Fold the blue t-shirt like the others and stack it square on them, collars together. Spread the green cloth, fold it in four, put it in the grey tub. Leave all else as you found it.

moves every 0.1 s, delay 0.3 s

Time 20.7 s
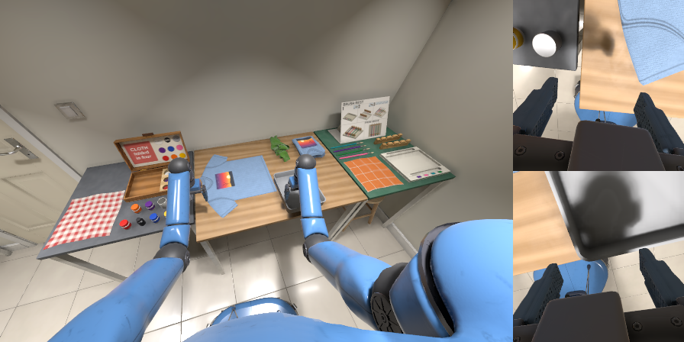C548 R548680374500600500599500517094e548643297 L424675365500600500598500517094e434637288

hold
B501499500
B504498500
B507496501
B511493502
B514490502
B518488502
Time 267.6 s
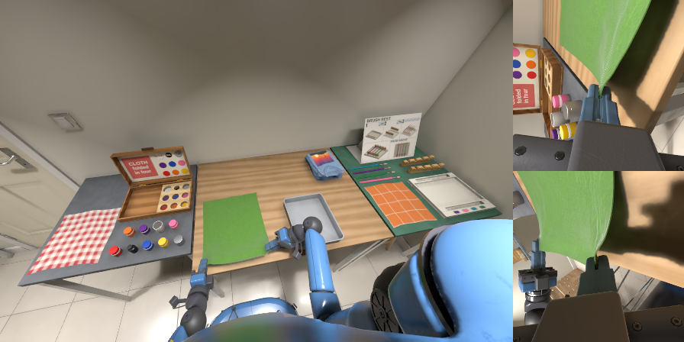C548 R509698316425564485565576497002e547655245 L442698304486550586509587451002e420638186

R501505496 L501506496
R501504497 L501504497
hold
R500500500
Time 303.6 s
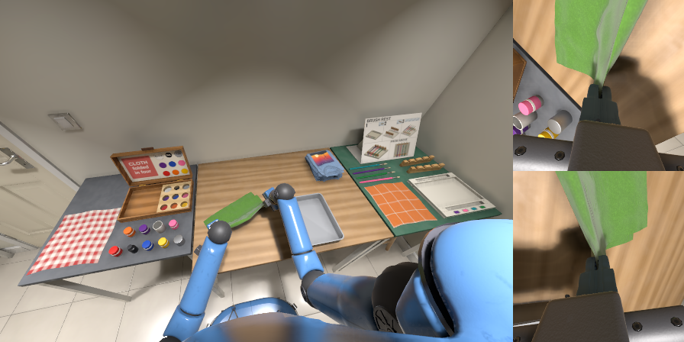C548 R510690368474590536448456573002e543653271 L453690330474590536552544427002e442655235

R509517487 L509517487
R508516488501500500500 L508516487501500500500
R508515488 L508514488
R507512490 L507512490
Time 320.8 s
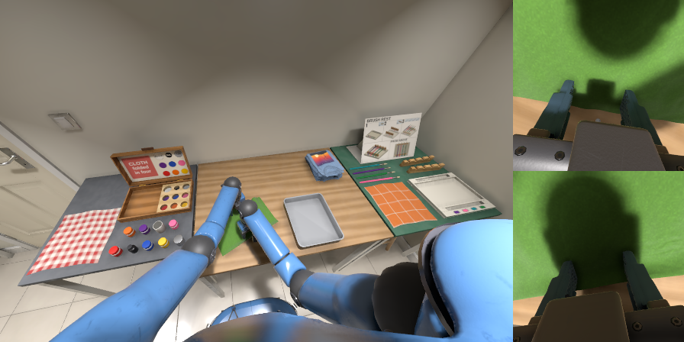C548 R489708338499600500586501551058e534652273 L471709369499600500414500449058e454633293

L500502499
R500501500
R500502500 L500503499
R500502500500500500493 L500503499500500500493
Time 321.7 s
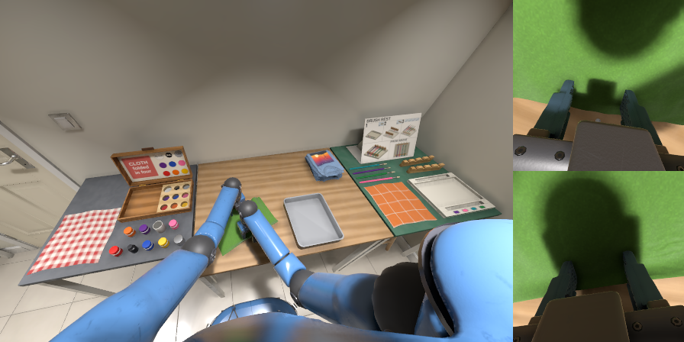C547 R489709339500600500586500551058e534652273 L471709370499600501414500449057e454632293

R500502500499500500497 L499503499499501499497
hold
R500503500500500500496
L500504500
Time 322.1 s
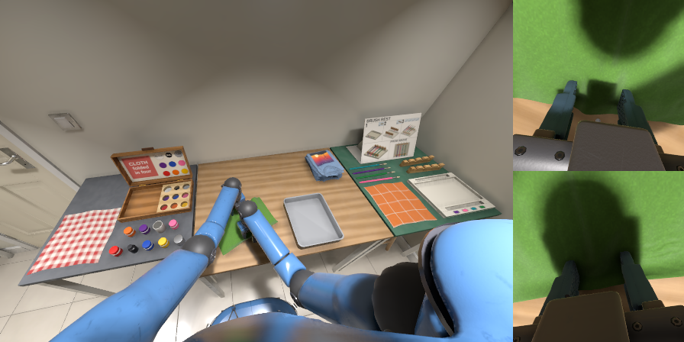C547 R489709339500600500586500551052e534652273 L471709370500600501414500449049e454632293

hold
R500502500
hold
R500503500
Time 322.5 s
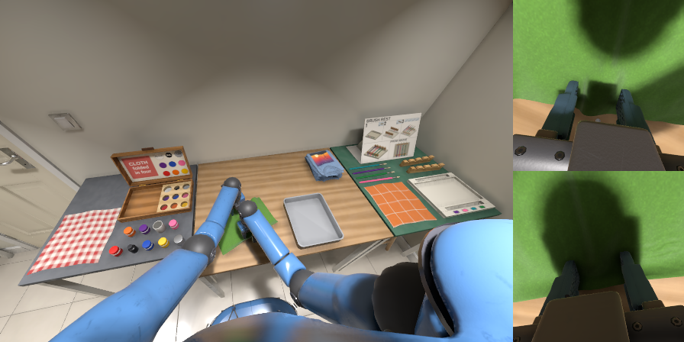C547 R489709339500600500586500551052e534652273 L470709370500600501414500449048e454632294

R500503500499500500495 L500504499500500500494
hold
R500503500500500500500
hold
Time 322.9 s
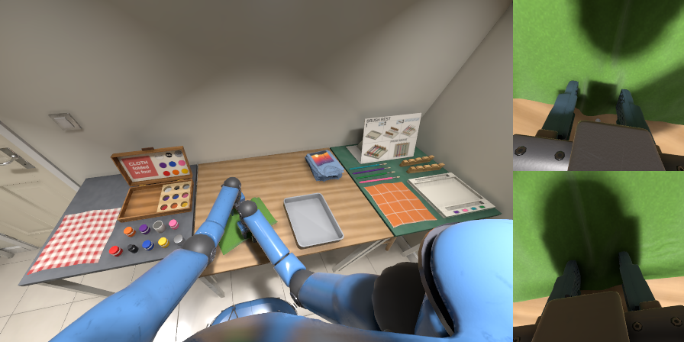C547 R489709339500600500586500551044e534652273 L471709370500600501414500449048e454632294

hold
hold
R500502500499500500495 L499504499499500500497
hold
R500503500500500500500
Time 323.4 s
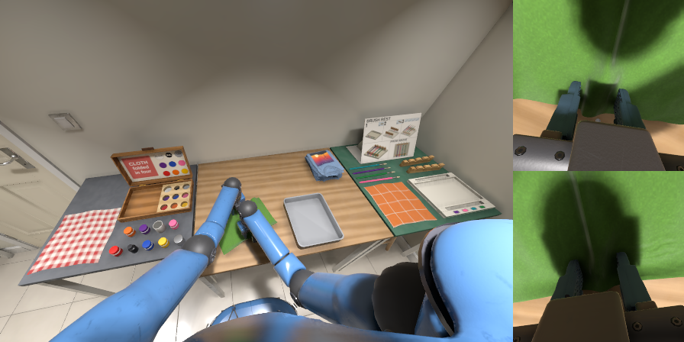C547 R489709339500600500586500551043e534652273 L471709370500600501414500449043e454632294

L500503499
R500503500500500500496 L500503499500499500494
hold
L499504499
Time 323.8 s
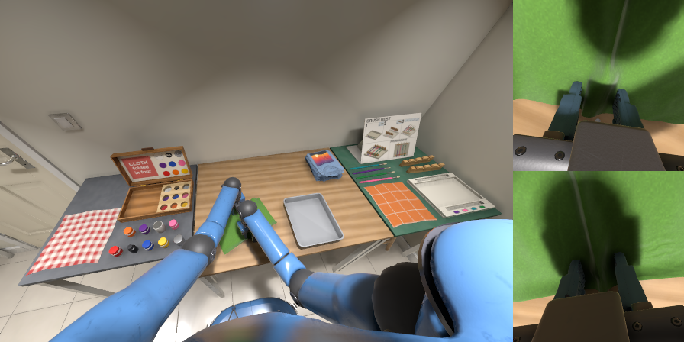C547 R489709339500600500586500551039e534652273 L470709370500600501414500449040e454632294

hold
R500502500499500500495 L499504499499500500496
hold
R500503500500500500500
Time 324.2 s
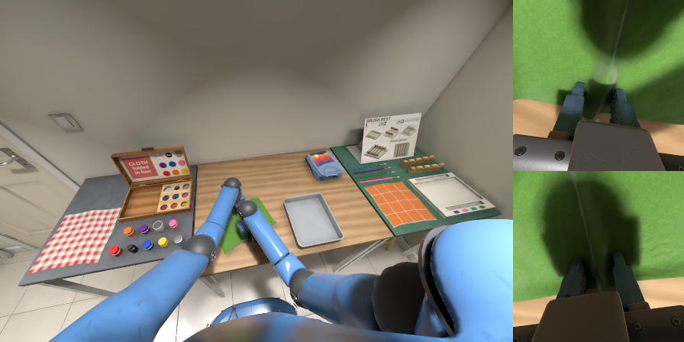C547 R489709339500600500586500551035e534652273 L470709370500600501414500449034e454632293

hold
R500503500500500500495 L500504499500500500495
hold
hold
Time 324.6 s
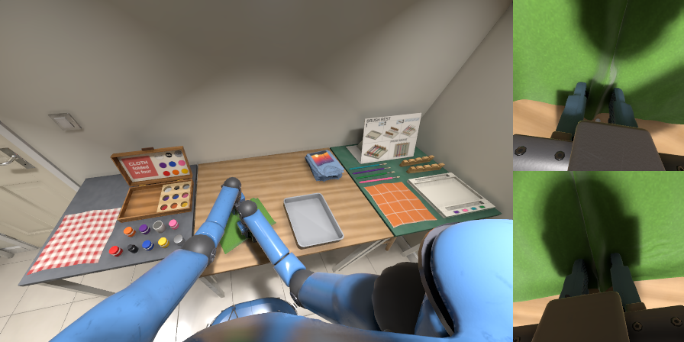C547 R489709339500600500586500551030e534652273 L470709370500600501414500449030e454632293

hold
R500503500500500500495 L500504499499500500495
hold
hold
hold
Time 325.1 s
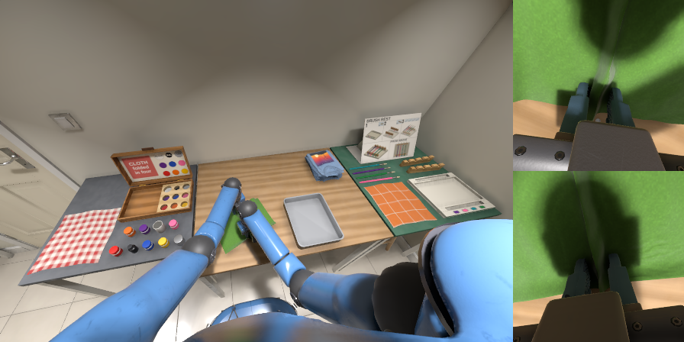C547 R489709339500600500586500551026e534652273 L471709370500600501414500449026e454633293

R501503500499500500495 L499504499499500500495
hold
hold
hold
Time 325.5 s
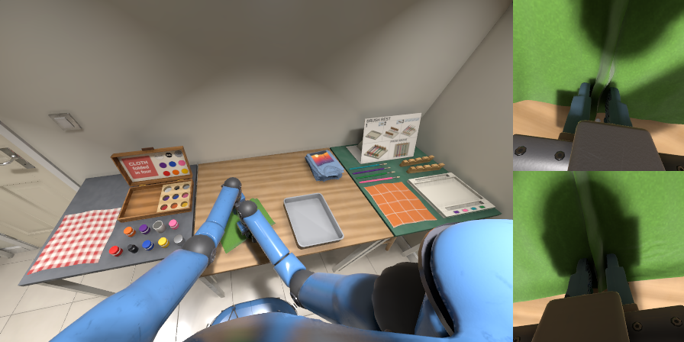C547 R488709339500600500586500551017e534652273 L471709370499600501414500449017e454632294

R500503500500500500496 L500504500500500500495
hold
hold
hold
R500503500500500500496 L499504499499500499497
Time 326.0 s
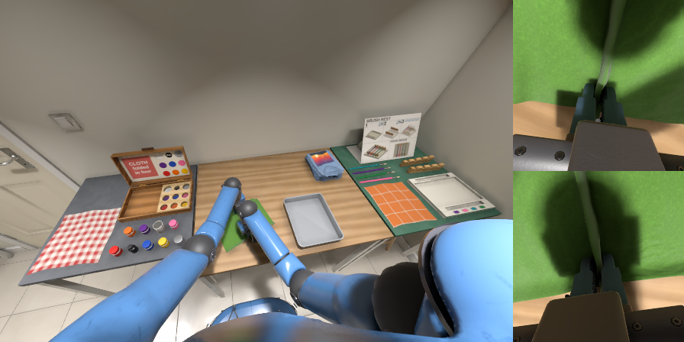C547 R489709339500600500586500551013e534652273 L471709370499600501414500449012e454632294

L499504499499500499505
hold
L500503499
R500503500499500500497 L500504499500500500505
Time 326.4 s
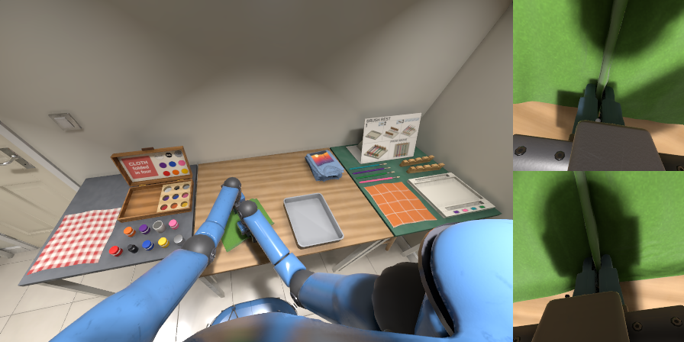C547 R489709339500600501586500551008e534652273 L470709370500600501414500449008e454632294

hold
R500503500500500500504 L500504500499500500490
L500504500499500500503
R500503500499500500495 L500504500500500500495
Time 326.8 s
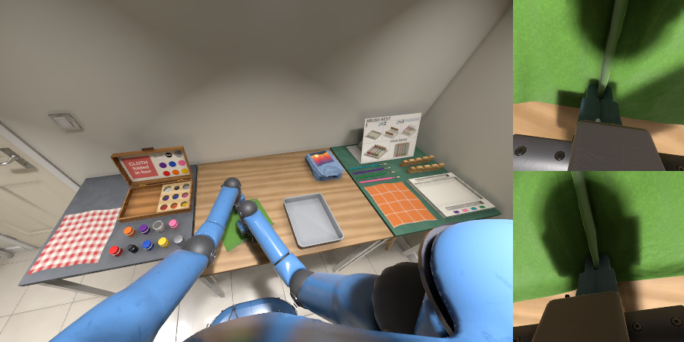C547 R489709339500600500586500551004e534652273 L470709370500600501414500449005e454632293

hold
hold
hold
hold
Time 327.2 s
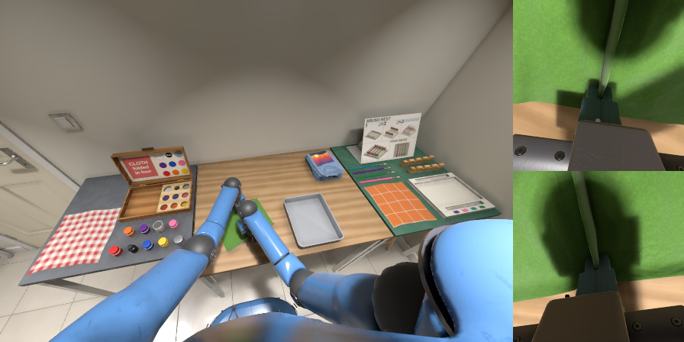C547 R489709339500600500586500551004e534652273 L470709370500600501414500449004e454632294

hold
hold
R500504500 L500505500
hold
R500503500
L500504500
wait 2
R500501500 L500502500
R500495500e501493499 L500497500e500492500
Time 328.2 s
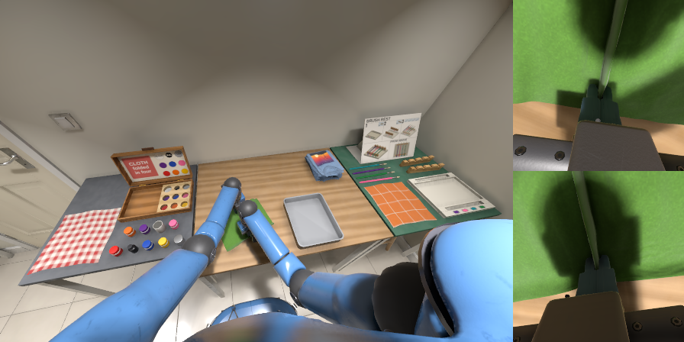C547 R489709339500600500586500551003e534652273 L471709370500600501414500449004e454632294

R500487500e501484499 L500488500e500483501
R500479500e500479499 L500479500e500479500
R500473499e500479500 L500473499e499481498
R500475499e500480499 L500475498e500481499
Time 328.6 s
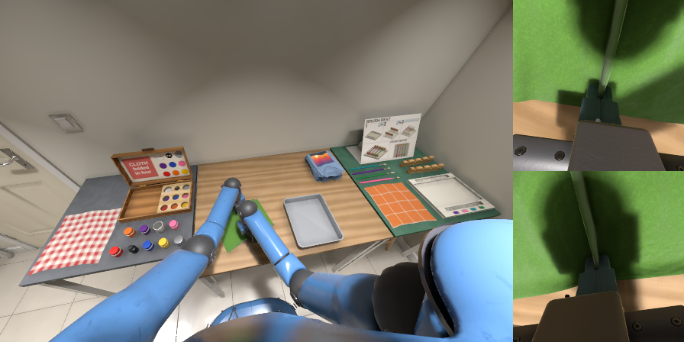C548 R489709338500600500586501551003e534653272 L471710369500600500414500449004e454633293

R500479499e500480499 L500479499e500480500
R500482500e500480499 L500482500e500479501
R500482501e500480500 L500481501e500479501
R500481500e500480500 L500481500e500479501
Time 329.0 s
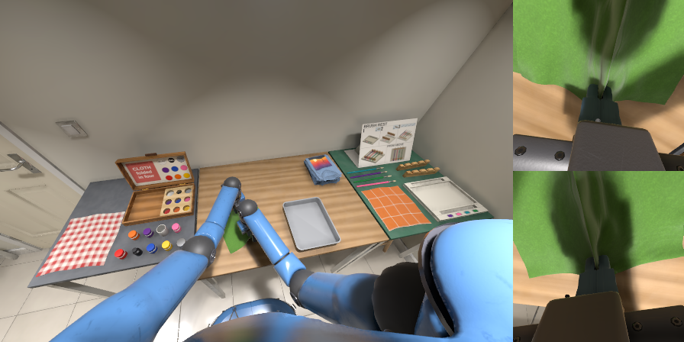C547 R489708339499600500586501551003e534653273 L471708369500600501414500449004e454634293

R500480500e500480499 L500480499e500479501
R500484499e500480499 L500484499e500478502
R500491500e500486499 L500491499e500484502
R500498500
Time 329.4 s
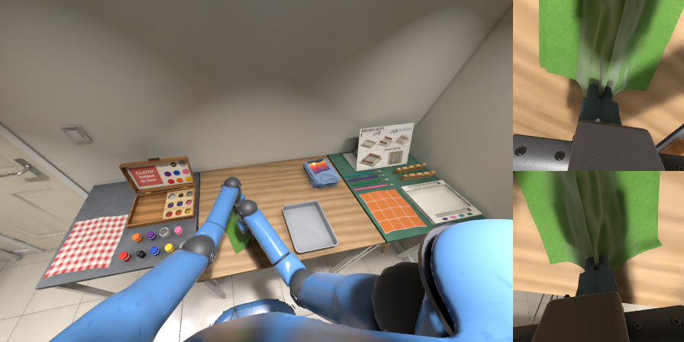C548 R489709338500600499586501551003e534653272 L471709369500600500414500449004e454634292

hold
hold
hold
hold
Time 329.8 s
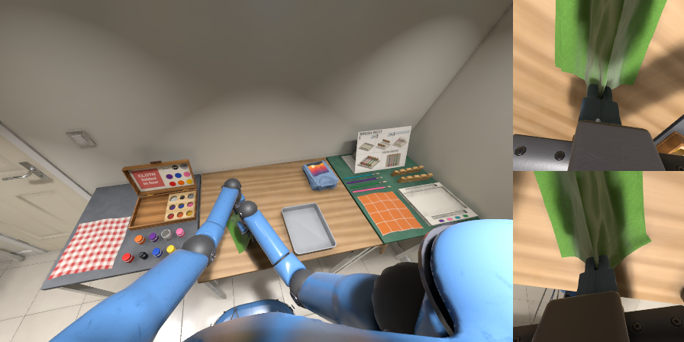C547 R489710339500600500586501551003e534652273 L471711369500600501414500449004e454632293

R500498499
R500496500 L500496500
R500493500 L500492500
R500485499 L500485499
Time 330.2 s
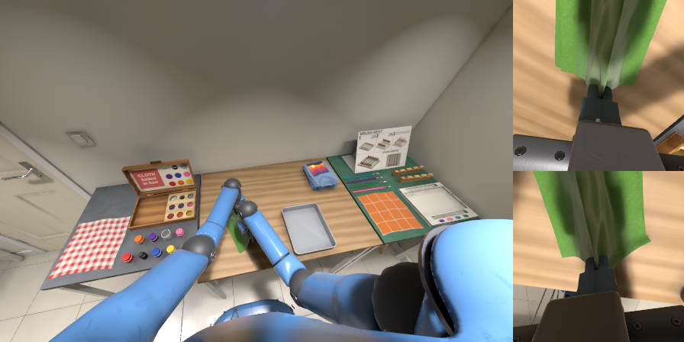C548 R489710338500600499586501551003e534652273 L471710369500600500414500449004e454632293

R500479498500499501500 L500479499500500499500
R500475497 L499475497
R500474496 L499474496500500499500
R499477496499500501500 L499477496501501499500
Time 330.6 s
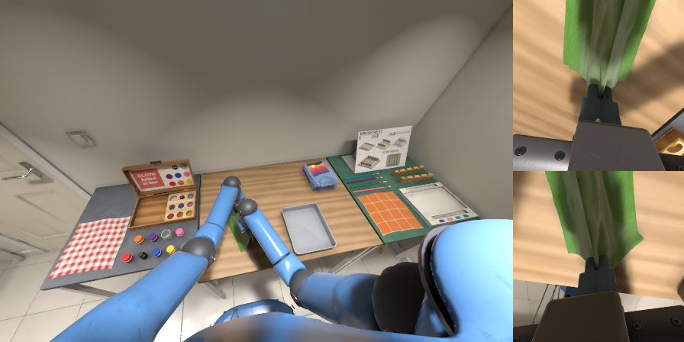C548 R489705338499600500586501551003e534652272 L471705369500600501414501449004e454633291

R499482495 L498482495500500499500
R499489494499500501500 L498489494500500499500
R499494492 L498494492500500499500
R498496488499499501500 L497497489500499499500
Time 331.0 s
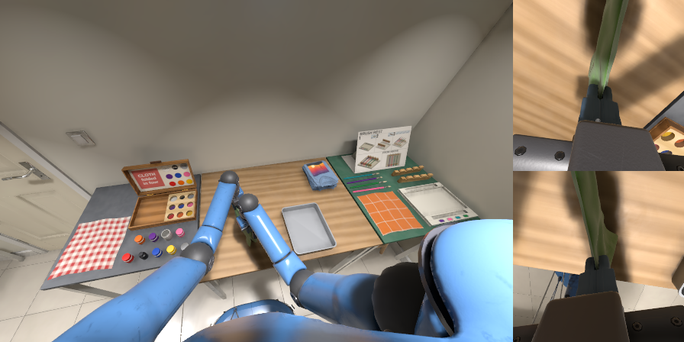C548 R488695337498600499586503551003e534652273 L470695367502600502414503449004e453636289

R496497485 L495497485501499499500
R494498481 L493497480
R493498477499499501500 L492497477501499499500
R491498473 L491498474
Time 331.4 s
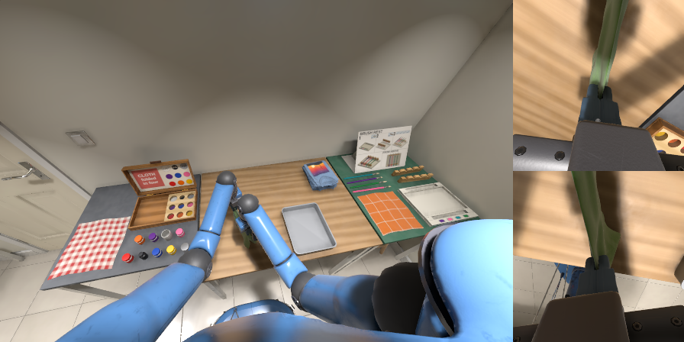C548 R488692332496600498585504552003e535652271 L469692363504600502414504448004e451639285

R490498471499499501500 L490499470500499499500
R490498468 L489499467
R488498465499499501500 L487499464500500499500
R487499462 L486499461500500499500
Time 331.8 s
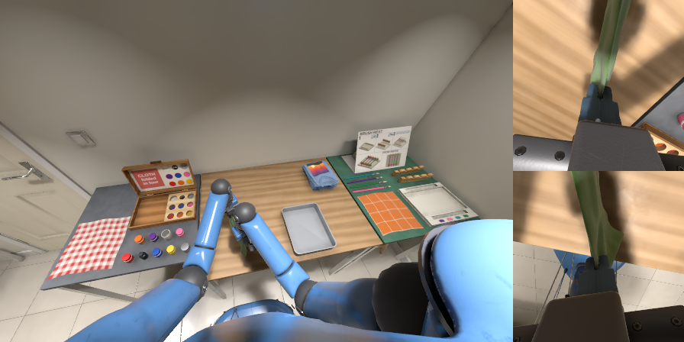C548 R484691322495600497585505553003e537653266 L465691353505600504415506448004e449645275

R487499460499499501500 L486499460500499499500
R487499462499499502500 L487499462
R489500467 L488500467
R492500477 L492500476500500500500
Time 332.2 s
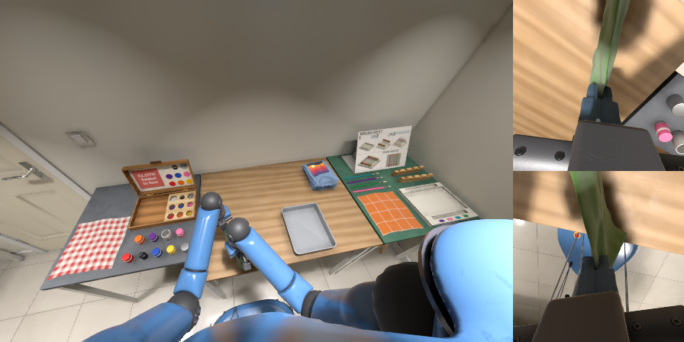C548 R478691306495600497584506554003e540654259 L459691336507600504416508447004e445651259

R495500486 L495500486
R498500494 L498501494
hold
L500500500
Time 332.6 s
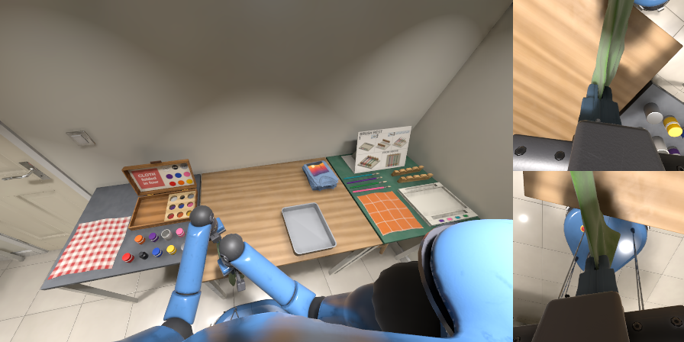C547 R474691294493600496584508554003e543655256 L455691324507600505416508446004e443654246

R500499500
hold
hold
hold
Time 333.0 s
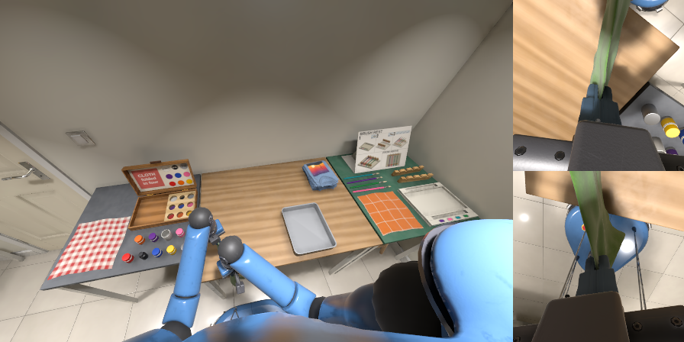C548 R474691292493600496584508554003e544655255 L454691322507600504416508447004e442654243

hold
hold
hold
hold
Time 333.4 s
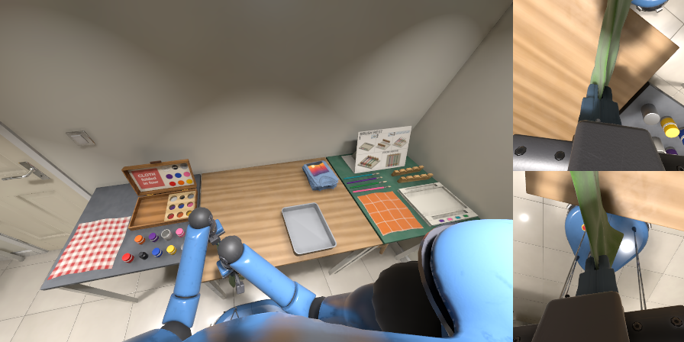C548 R474691292493600496584508554003e544655256 L454691322507600504416508447004e442654244

B502499497
B507494488
B514487476
L502500503500499500500 B522480465
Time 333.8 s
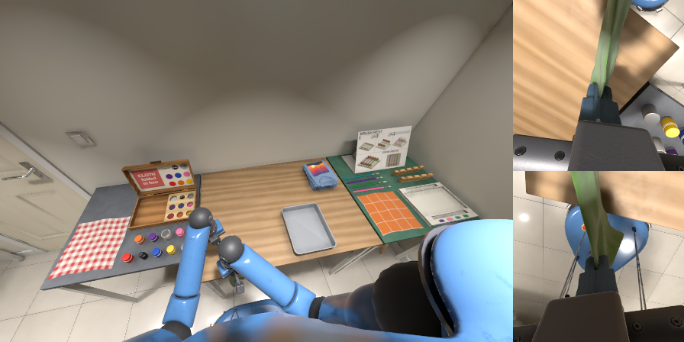C548 R474691292493600496584508554003e543655255 L454691322507600504416508447004e442654243

B527475456
B531471449
B533469444
B534468443
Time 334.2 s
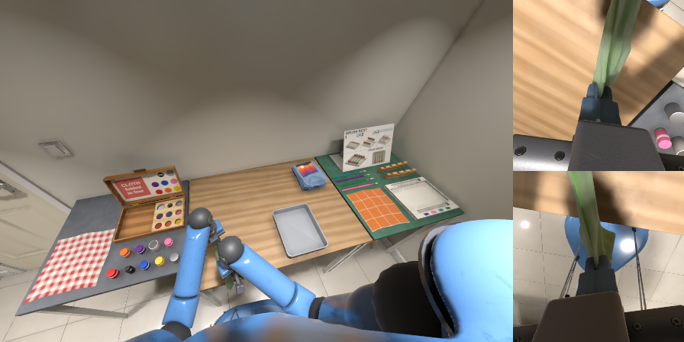C547 R474691293493600496584507554003e543655256 L455691323508600505416509446004e442655242

B532469445
B529471449
B526475455
B522480463
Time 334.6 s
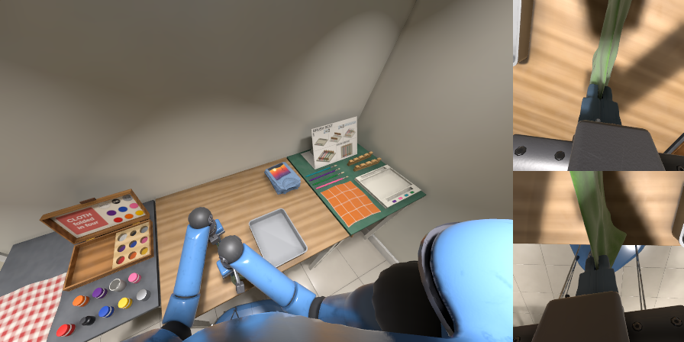C548 R474691292493600496584508554003e542655253 L454691322507600504416508446004e441654239

B516486474
B508493485
hold
hold
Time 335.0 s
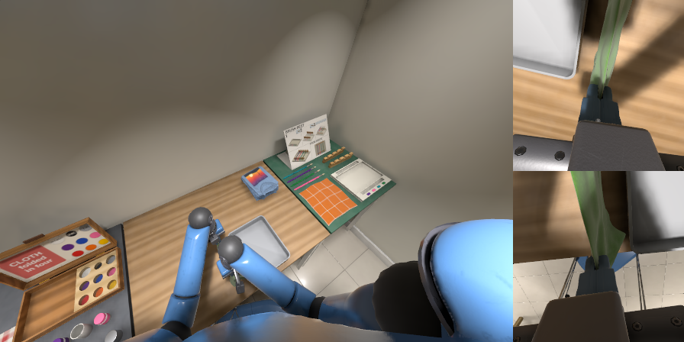C548 R473691292493600495583509554003e541655254 L454691322507600504416508446004e440654241

hold
hold
L501501502500501500500
hold
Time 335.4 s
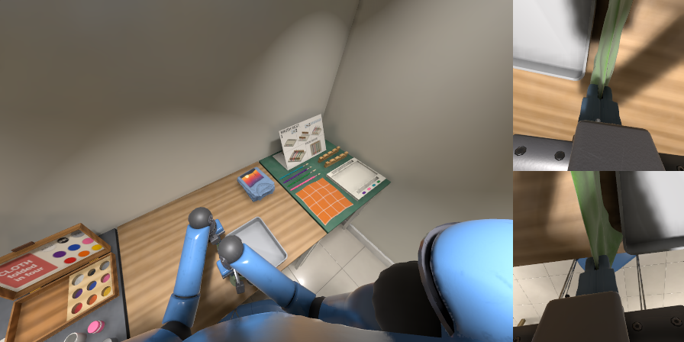C547 R474691293493600496583508554003e544655256 L454691323507600505416509446004e443654244

L501500501
hold
hold
hold
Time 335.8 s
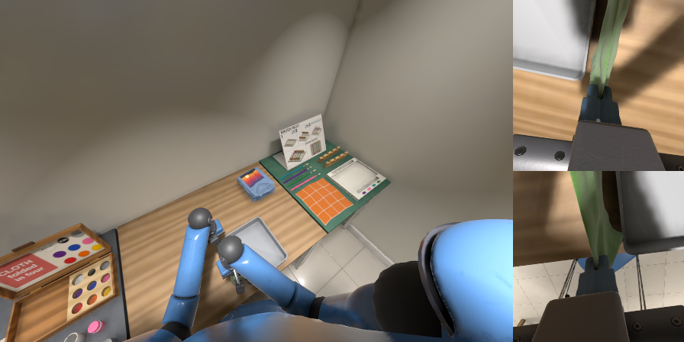C548 R473691292493600496583508554003e543655255 L454691322507600505416509446004e442654242

hold
hold
hold
hold
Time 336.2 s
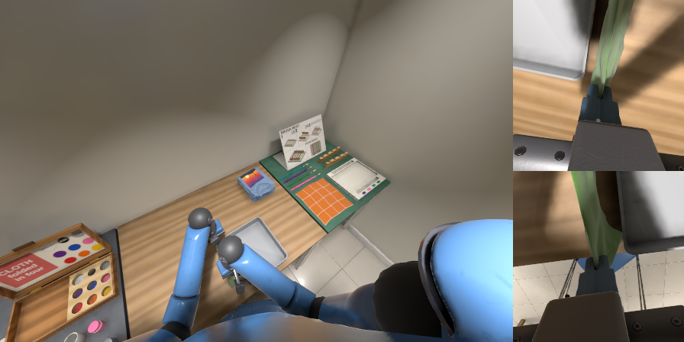C547 R474691293493600496583508554003e544655256 L454691323507600505416509446004e443655244

hold
hold
hold
hold
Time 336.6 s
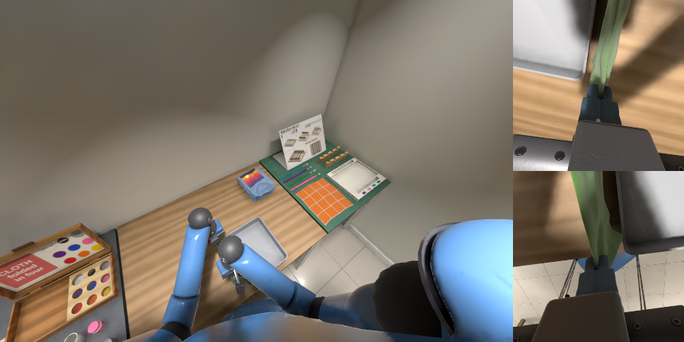C548 R474691292493600496583508554003e543655255 L454691322507600505416509446004e442654243

hold
hold
hold
hold
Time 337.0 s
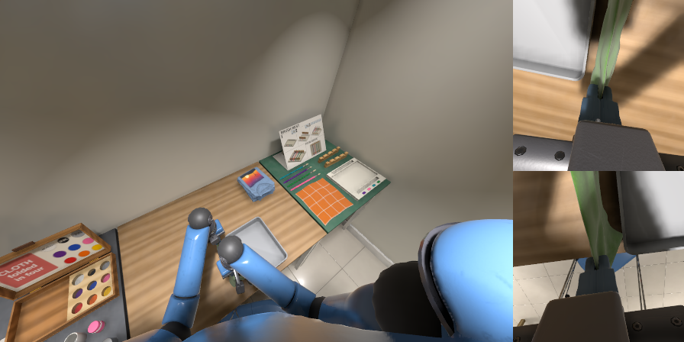C548 R474691292493600496583508554003e544655256 L454691323507600505416509446004e442654243

hold
hold
hold
hold
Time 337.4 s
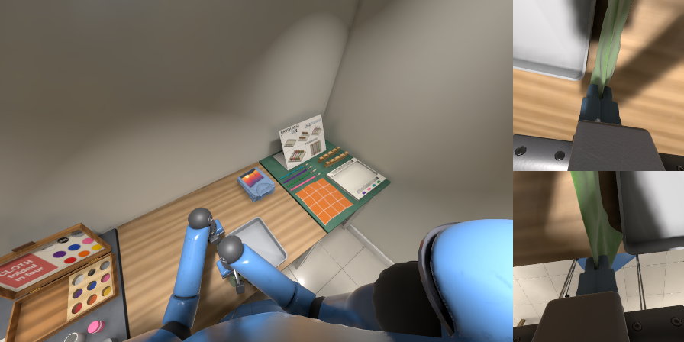C548 R474691292493600496583508554003e544655255 L454691322507600505416509446004e442654243

hold
hold
R499501499 L499501499
R498503498 L498503498
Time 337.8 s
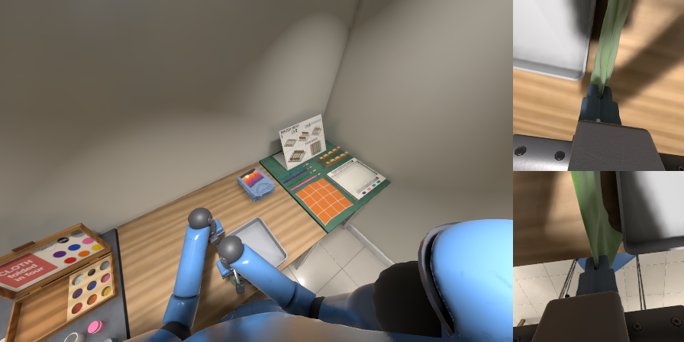C548 R474691292493600496583508554003e543655255 L454691322507600505416509446004e442654243

R496505497 L497505497
R496507496 L496507496
R496509496 L496509496
R498509496 L498509497
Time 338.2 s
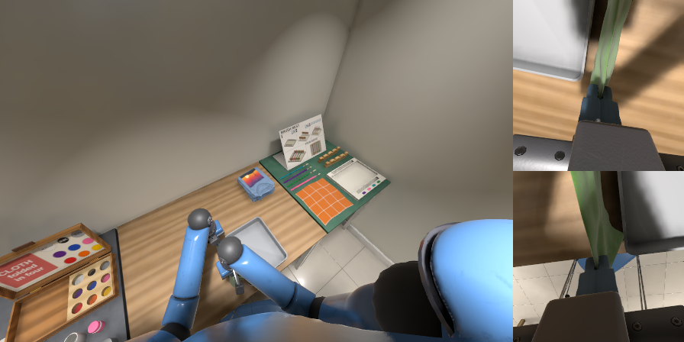C548 R473692292493600496583508554003e543655255 L454692322507600505416509446004e442655243

R499507498 L499507498
R501505500499501501500 L501505500
R505504502 L505504502500500501500
R509503505 L509502505
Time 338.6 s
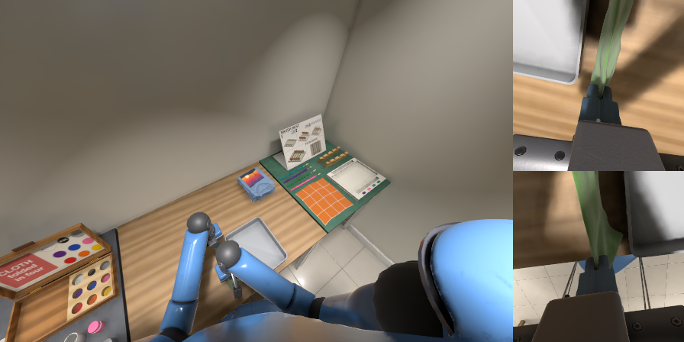C548 R472696290493600496583508554003e544655255 L452696320507600505416509446004e442655240

R512502508 L513501508499500501500
R515501510 L515501510
R517502511 L517502511499500501500
R517503511500500501500 L517502511
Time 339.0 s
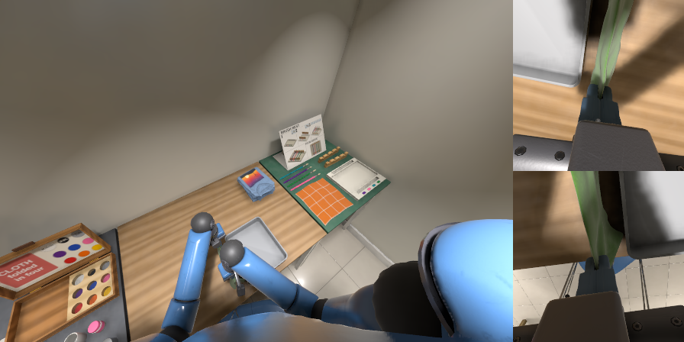C548 R474697292492600495584509554003e546655254 L455697322506600505416508446004e442655241

R516503510 L516503510500500501500
R514504509 L514505509500500501500
R513507508500500500500 L513507509499501501500
R513510508 L513509508
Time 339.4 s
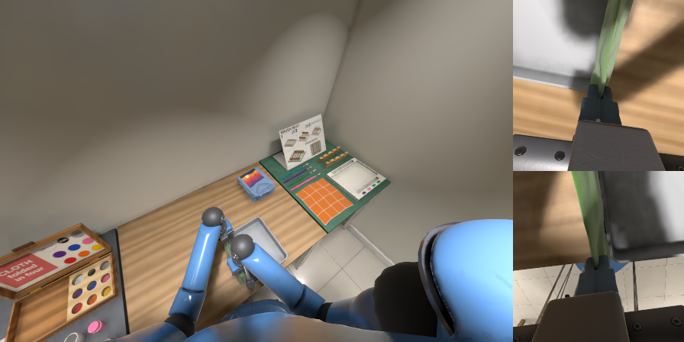C548 R482698297491599495584510554003e549655252 L462698327505600503416506446004e444654247

R513512509 L513511509500500501500
R513512509499500501500 L513512509500500501500
R513512508 L513512508499500501500
R513513508 L512512507
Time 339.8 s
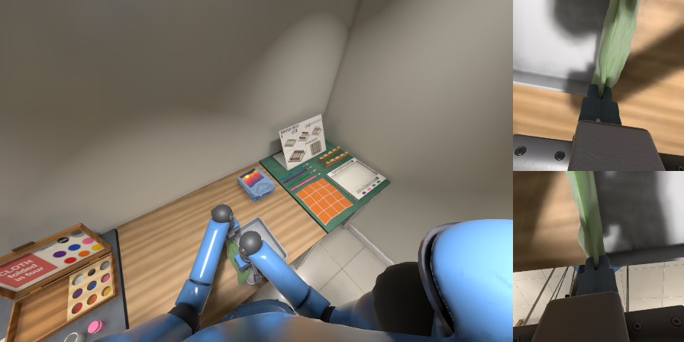C548 R488702300491599494583511554003e551655250 L468702331503600502416504446004e446653252

R512512508 L512512508500500501500
R512511507 L512512508500500502500
R512511507500501501500 L512511508499500502500
R512512508 L512511507
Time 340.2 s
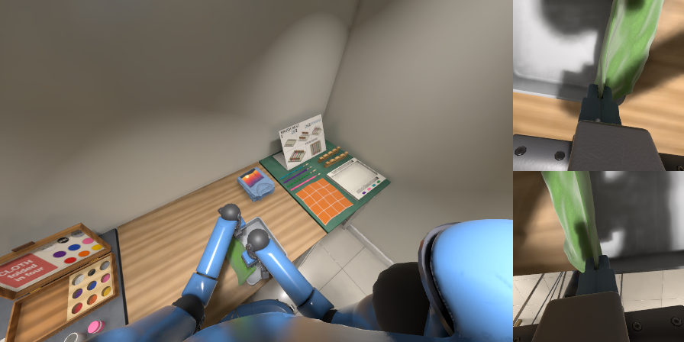C548 R493708304490599493583512554003e552655248 L474708334502600501416502446004e448652257

R511512508499500501500 L512511508499500501500
R511512507 L511512507
R512512507 L511511507499501501500
R512511507500500500500 L511511507499501502500
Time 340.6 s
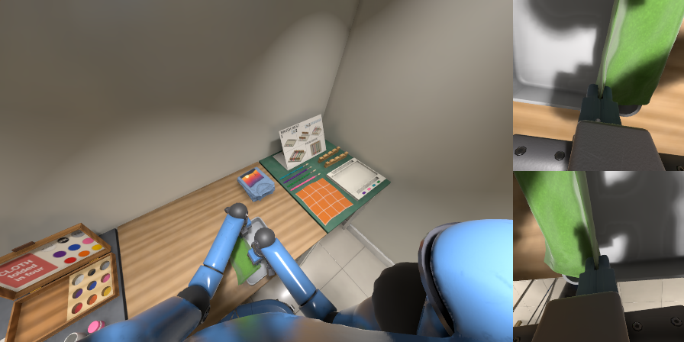C548 R499713308489599493583514553003e552655247 L479713338499600499416499446004e452650263

R511511508 L512511507
R511511508500500501500 L512511508
R511511507 L511511508
R511510507 L511510507500500501500
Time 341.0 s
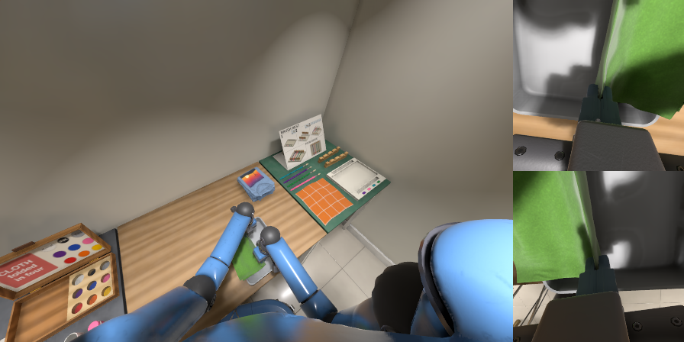C548 R504718311488599492583515554003e551655247 L484719341496600498416496446004e456647269

R510509506 L510509506
R509509506 L509509506
R509509506 L509508506499500500500
R509508506499500501500 L509507506499500501500
